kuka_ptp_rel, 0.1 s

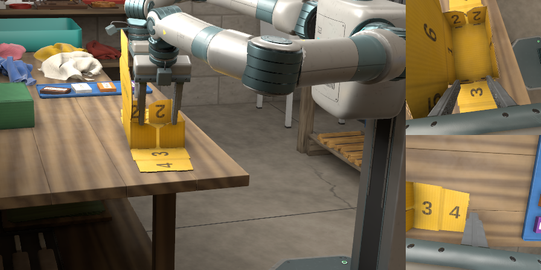R joints 106 49 -108 105 98 -84 54, 590 -297 45, 0 -3 -100, 1 -100 3, 0. L joints 94 37 -86 106 101 -78 -22, 588 91 82, 1 -32 -95, -100 -1 -1, 69. Torso joints 533. Base. Camera 816 1655 549, -20 -93 -30, -98 20 3

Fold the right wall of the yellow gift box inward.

R: PTP_REL {A1 -0.51, A2 -0.04, A3 -0.20, A4 0.36, A5 -0.48, A6 0.54, A7 0.67}
L: GRIP(69.7)
